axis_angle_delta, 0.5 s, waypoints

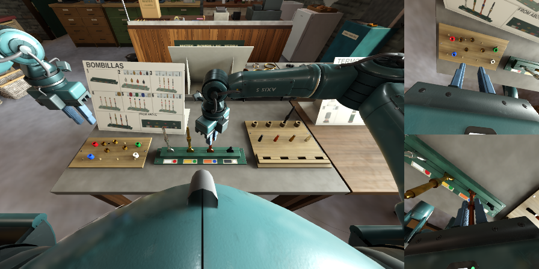R 404 -32 110, 0 0 -100, 76 -65 0, 15. L 421 377 190, 0 1 -100, 0 -100 -1, 30. Base. Head 0 50. Camera 106 0 491, 64 0 -77, 0 -100 0

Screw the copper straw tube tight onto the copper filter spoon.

right position: 0.0 -0.1 0.0; rotation: 0.00 0.00 -1.00 62.9; gripper: 0.8
left position: 0.0 0.0 0.0; rotation: 0.59 -0.70 0.40 0.1
base: 0.0 0.0 0.0
